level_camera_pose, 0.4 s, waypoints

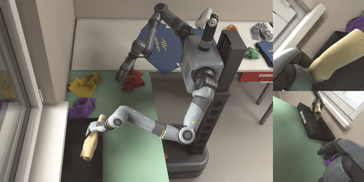R 29 1209 1290, -8 99 -12, -59 -14 -79, 96, tips 17 -13 122, 29 106 123, 6 107 124, -18 107 121. L -130 1230 838, -15 98 -11, 98 13 -14, 0, tips 17 -39 121, 24 -55 123, 6 -54 124, -14 -60 120. Base. Camera 2133, 6 72 70, 100 -8 0
R507802573492599488441486421096t500500500i500500500m500500500r500500500 L468808459485598489598513486000t500500500i500500500m500500500r500500500 B500500500

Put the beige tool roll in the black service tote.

Rt500500501 L459811457483598488599517498000t501491497i500506498m500502499r500501500
